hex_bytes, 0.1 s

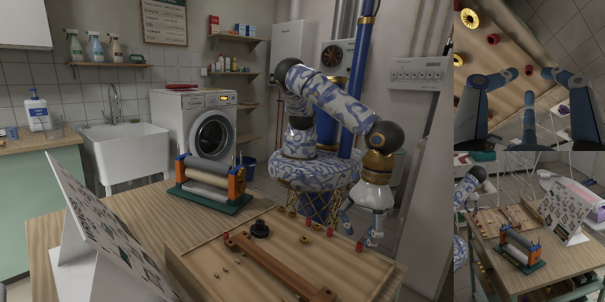R 345 383 516, -1 100 0, 82 1 -57, 42, tips 0 -28 147, 25 15 147, -26 15 147. Base. Camera 444, 0 30 95, 100 -1 0

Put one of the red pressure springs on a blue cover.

8017FB808800800800C0880080A7F47F27F67E78157F67E7800800800
